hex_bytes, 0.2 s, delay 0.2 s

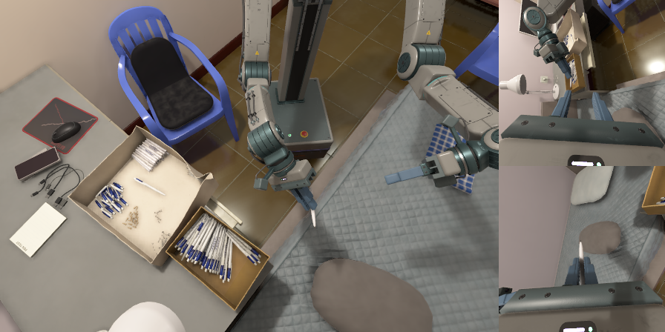R 148 636 170, 56 58 -59, -65 75 12, 8. L 334 566 213, -82 56 -11, 51 81 31, 40. Camera 850, -1 92 40, 100 1 0

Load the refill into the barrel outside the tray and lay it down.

8BB9B167C7CF883841F307FF80480B800800800A2E
